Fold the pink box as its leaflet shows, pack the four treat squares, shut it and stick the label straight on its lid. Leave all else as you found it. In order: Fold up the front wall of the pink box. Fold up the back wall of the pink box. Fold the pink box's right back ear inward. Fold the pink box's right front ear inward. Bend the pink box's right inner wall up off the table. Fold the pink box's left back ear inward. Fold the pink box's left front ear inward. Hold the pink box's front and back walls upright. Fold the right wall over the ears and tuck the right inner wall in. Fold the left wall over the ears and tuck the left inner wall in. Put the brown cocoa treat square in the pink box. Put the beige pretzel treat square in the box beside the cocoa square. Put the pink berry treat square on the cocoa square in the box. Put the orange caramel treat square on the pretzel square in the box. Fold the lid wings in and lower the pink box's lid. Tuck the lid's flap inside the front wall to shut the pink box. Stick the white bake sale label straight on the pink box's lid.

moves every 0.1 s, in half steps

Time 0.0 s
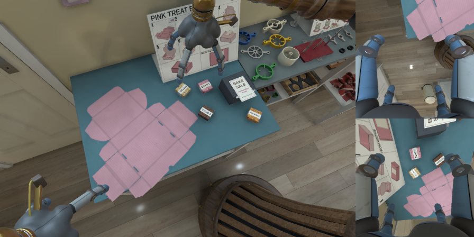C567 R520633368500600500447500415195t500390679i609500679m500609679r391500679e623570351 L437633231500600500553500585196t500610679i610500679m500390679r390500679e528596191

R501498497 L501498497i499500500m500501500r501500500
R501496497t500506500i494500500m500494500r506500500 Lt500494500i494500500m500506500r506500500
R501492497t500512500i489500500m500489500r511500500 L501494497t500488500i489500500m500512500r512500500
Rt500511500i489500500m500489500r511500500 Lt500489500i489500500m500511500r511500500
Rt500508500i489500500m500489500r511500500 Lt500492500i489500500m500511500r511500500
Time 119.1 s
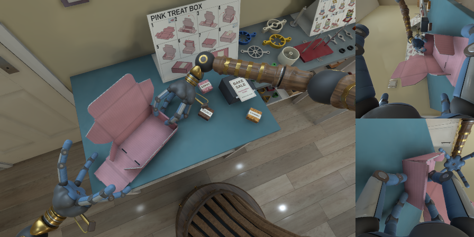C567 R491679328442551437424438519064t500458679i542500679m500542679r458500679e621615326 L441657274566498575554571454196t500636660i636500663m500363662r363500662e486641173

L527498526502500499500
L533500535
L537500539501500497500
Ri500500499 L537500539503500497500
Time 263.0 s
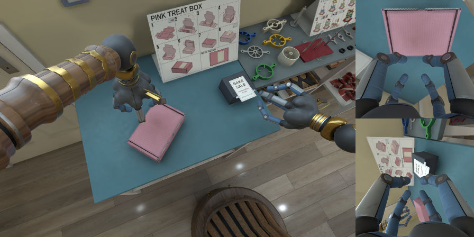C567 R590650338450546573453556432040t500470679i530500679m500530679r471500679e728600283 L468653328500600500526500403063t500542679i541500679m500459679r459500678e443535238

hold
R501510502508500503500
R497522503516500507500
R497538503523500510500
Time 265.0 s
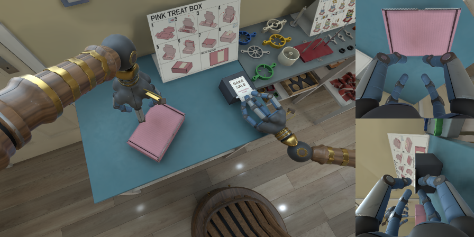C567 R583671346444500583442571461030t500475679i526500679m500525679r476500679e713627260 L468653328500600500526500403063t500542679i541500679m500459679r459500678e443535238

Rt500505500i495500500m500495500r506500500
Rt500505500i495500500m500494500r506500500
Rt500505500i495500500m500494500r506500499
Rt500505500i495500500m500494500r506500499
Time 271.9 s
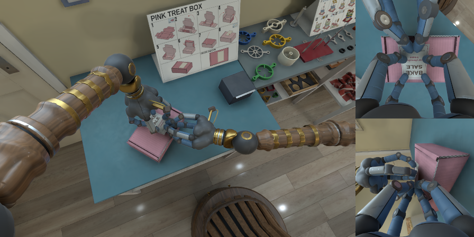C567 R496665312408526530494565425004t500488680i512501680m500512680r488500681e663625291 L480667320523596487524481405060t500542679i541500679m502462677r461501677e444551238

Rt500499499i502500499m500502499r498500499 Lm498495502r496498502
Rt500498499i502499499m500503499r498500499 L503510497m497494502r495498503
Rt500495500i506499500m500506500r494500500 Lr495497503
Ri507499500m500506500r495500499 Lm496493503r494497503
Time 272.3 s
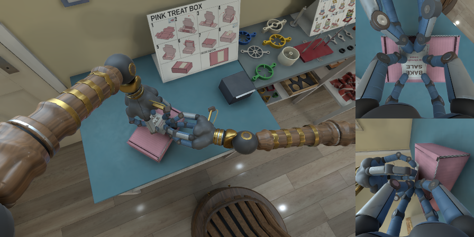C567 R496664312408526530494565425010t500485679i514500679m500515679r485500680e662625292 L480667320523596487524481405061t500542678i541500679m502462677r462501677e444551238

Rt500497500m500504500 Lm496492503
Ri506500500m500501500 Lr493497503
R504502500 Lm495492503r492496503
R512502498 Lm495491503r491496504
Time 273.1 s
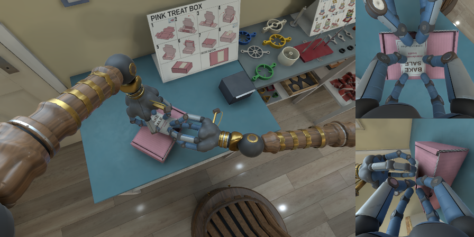C567 R501664309408526530494566425016t500482679i522497680m500518679r482500679e668625291 L481667320524596487523481405060t500542678i541500679m502462677r464501677e444551238

R553482482488504485500i498505499 Lm493487505
R544480502485504478500i498503499e512428575 L500514496502500506500r486496504
R531482518481504473500e494418579 L502518495504500511500m495488504r486497504
R526480522480504469500i498500499e481402589 L504520494508500514500m495487504r486497504
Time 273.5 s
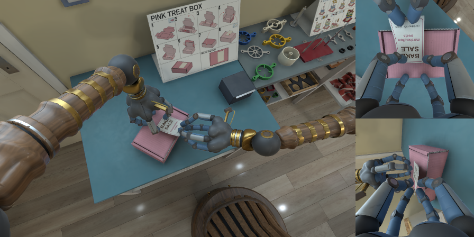C567 R511661309414542529501558418016t500482679i520502679m500518679r483500679e672612304 L481667320519598489524485404062t500542678i541500679m499461678r461499678e444549238

R524480523479504467500i498499500e469388591 L504520494509500518500m496487504r486497504
R523480525479504467500i497499500 L502522495509498518500m497486504r485497504
R523480525481504469500i498499500 L503524492508498516500
R521482522483502472500 L503524492508500514500m500487504
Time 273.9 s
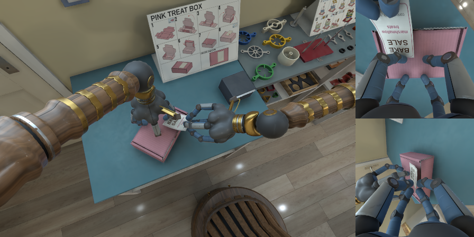C567 R516658314427564524509544410016t500482679i518501679m500518679r483500679e666589321 L481668320504600498526497404063t500542678i541500679m497459679r459498679e444543239

R517484517487502477500i499499500 L502524493505500513500
R508490510492502486500 L500520496502500506500m501488503r487500504
Lm502488504r488501504
Ri500499500 Lm503489503r489502504
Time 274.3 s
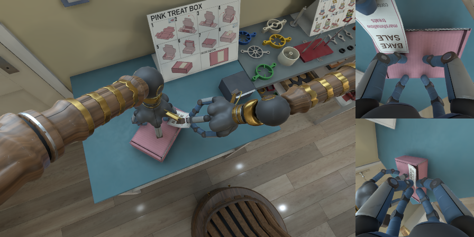C567 R519656316435573520512536408016t500482679i517500679m500518679r483500679e662578327 L481668320497600502526503404065t500542678i541500679m496458679r457497679e444541240

L500518496m504489503r489503504
Lr489504504
Lm505490503
Lm506490503r489505504
Lr489505504
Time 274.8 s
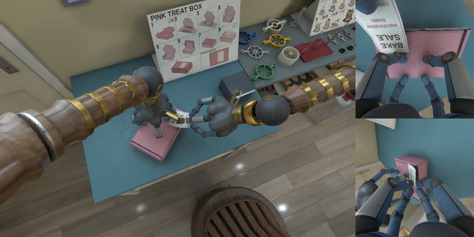C567 R519656316435573520512536408016t500482679i517500679m500518679r483500679e662577327 L481668320497600502526503404066t500542678i541500679m498457679r458497679e444541240

Ri501500500 Lm506492503r489506504
R501500502
Lm506493503r489506504
hold
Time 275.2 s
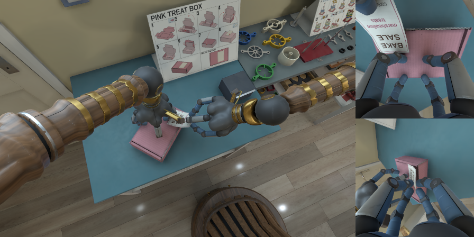C567 R519656316435573520512536408016t500482679i518500679m500518679r483500679e662577327 L481668320497600502526503404066t500542678i541500679m500456679r458499679e444541240

Lm505494503r490506504
hold
Lm504495503r490506504
R504496505497500499500t500494500i507500499m500505500r494500500 L503514492m503495503
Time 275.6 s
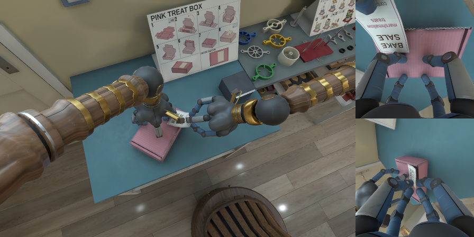C567 R519656316435573520512536408017t500482679i518500679m500518679r482500679e662577327 L481668320497600502526503404066t500542678i541500679m501456680r458499679e444541240

R508494516497498497500t500489500i514501499m500511500r488500500 L505502490m503496503
R515490539493498494500t500485500i521501499m500516500r484500500 L516494485497500497500r490506503
R526484563489496489500t500483500i526500498m500518500r482500500 L534490478497500499500m503499501r493504502e502488506
R535478579486496486500t500484500i527500498m500517500r483500500 L541492478500500500500m501501499r498502500
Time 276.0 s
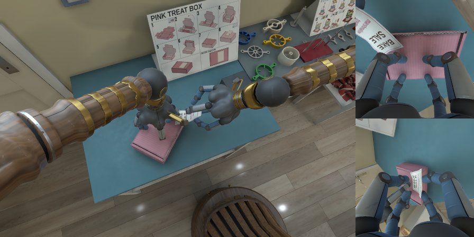C567 R523655327439578514516530406053t500463679i542500676m500536679r465500678e663567331 L485667317497600501526502403069t500542678i541500679m504453682r449505683e444539240

R536476581486496486500i521500498 L527504485m497505497r506497497
R532474582486496486500i513500500e488408513 L514514492m497505497r509495496
R530476583485496484500i505500501e491450505 L507520495m497504498
R531480580485496484500i499500502 L503520497r504497499
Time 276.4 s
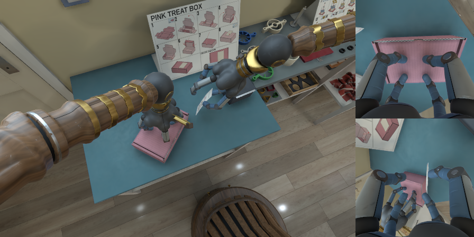C567 R530650344448585504521517404069t500456679i558500676m500544679r456500678e662548334 L487669316497600502526503404064t500541678i541500678m501458679r456502678e445540240

R525486559489498489500i495500502 L502520495r504497500
R516490537493498494500i493499502 L500518496t500498500i496500499m499505499r505498499
R508496514i492499502 L500506496t500493498i489500497m499512496r511499497
R503498503499500498500i492500501 L500490496t500489496i482500494m499519493r517499494
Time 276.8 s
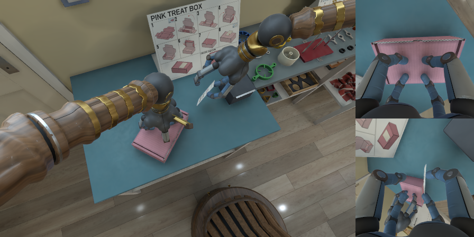C567 R533648352451587499523512403069t500456679i551500679m500544679r456500678e662546334 L487669316497600501526502403052t500537677i534500677m500465676r464500677e444540240

Ri492500500 L500458496t500490497
Ri494500500e496506500 L498426490t500507503i510500504m500490504r492500504e492452486
Ri496500500 L489424461503500501500t500510504r487500505e483444462
Ri497500500e494504500 L476440432504500500500e472452434
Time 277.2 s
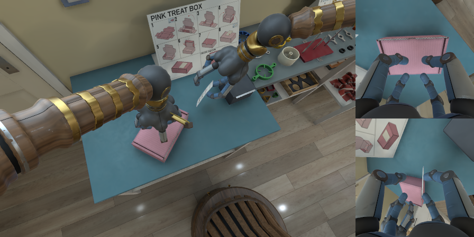C567 R533648351452587499523512403069t500456679i544500679m500544679r456500678e663546334 L485656310497600503526504404059t500540678i538500679m500461678r462500678e442531235

L467460414506500498500i505500501r495500501e465464409
Ri499500500 L462476407507500497500e468470401
L461486404508500499500e473478397
Ri501500500 L462484403508500499500e480476394
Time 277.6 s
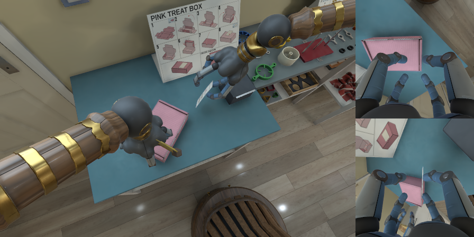C567 R533648351452588499523512403069t500456679i542500679m500544679r456500678e662546334 L476650291498600509526510404063t500541679i541500679m500459679r459500679e435523212

L464480402506500498500e486472392
R504500499i502500500 L465482404506500498500e492474391
L466484412506500500500e498474396
Ri502501500 L470486422506500500500e505476412
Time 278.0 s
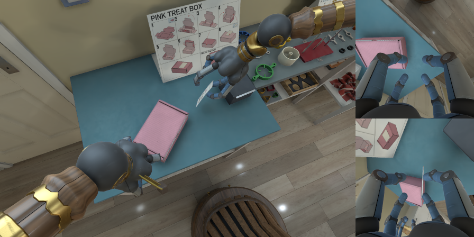C567 R533648351452587499523512403069t500456679i544500679m500544679r456500678e662546334 L468647271499599515526514405063t500541679i541500679m500459679r459500679e433516187

L479490441504500499500e507484440
L486492465
L496498484500500500500
hold
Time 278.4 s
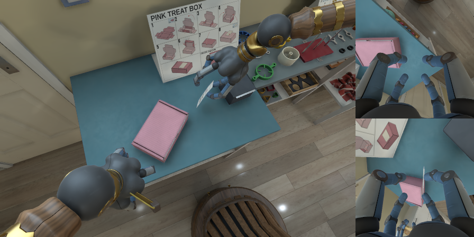C567 R533648351452587499523512403069t500456679i545501679m500544679r456500678e662546334 L465646264499599516526516405063t500541679i541500679m500459679r459500679e434513176

hold
Ri500499500
hold
hold
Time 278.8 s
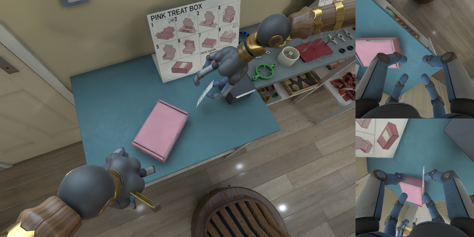C567 R533648351452587499523512403069t500456679i545500679m500544679r456500678e662546334 L465646264499599516526516405063t500541679i541500679m500459679r459500679e434513176

L504498499
R504498499 L506498500
hold
Ri499500500
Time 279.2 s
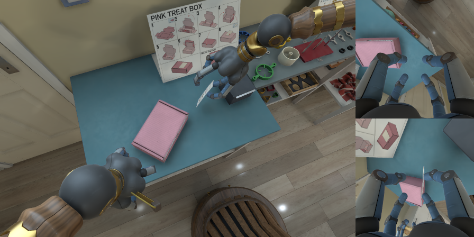C567 R533648351452587499523512403069t500456679i545500679m500544679r456500678e662546334 L466646265499599516526516405063t500541679i541500679m500459679r459500679e434513176

hold
hold
hold
R503496497 L503498501i499500500m500501500
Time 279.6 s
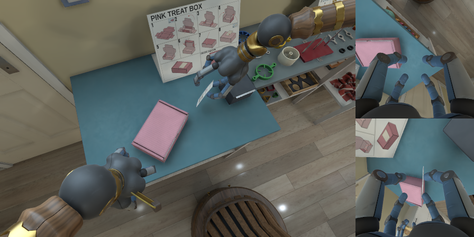C567 R533648351452587499523512403069t500456679i544500679m500544679r456500678e662546334 L466646265499599516526516405063t500541679i541500679m500459679r459500679e434513176

R500494494 L497498508499500498500t500498499i497500499m500503499r502500499
R496490491503502501500 L486498518497500497500t500492497i488500496m500511496r511500496
R489484483507502502500 L470498539494498496500t500496500i496500500m500504500r504500500
R481476473510504503500 L458498557493498494500t500498501i498500501m500502501
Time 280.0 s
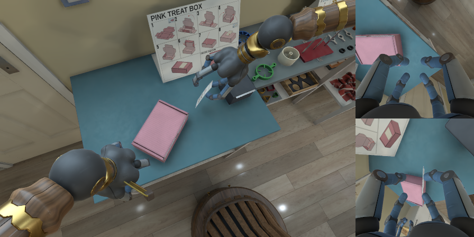C567 R531646349451587503522515404069t500456679i544500679m500544679r456500678e661544335 L461646271502599513527512405051t500536678i534500678m500465678r465500677e433513181

R473468463510504503500 L450498571492500490500t500499502i500500502m500500502r500500502e496518566
R469462458511506502500 L447498579490500491500t500497501i497500501m500503501r503500501e495526571
R465464454514506503500i501501499 L454500586489498489500t500495500i495500500m500504500e496540579
R460470451517508504500 L466504590489498489500t500495500i495500500m500505500r504500500e499554592
